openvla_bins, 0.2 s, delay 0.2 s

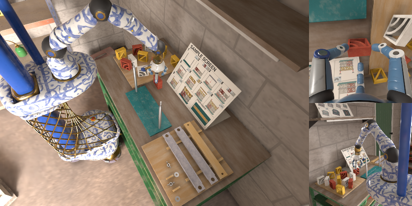R 16 -169 1227, -1 46 89, 8 -88 46, 63, tips 0 -40 146, 34 19 146, -33 20 146. Base. Camera 992, 0 -58 -81

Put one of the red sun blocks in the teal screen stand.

128 133 136 128 129 129 117 128 128 128 128 128 128 128 128 128 128 128 128
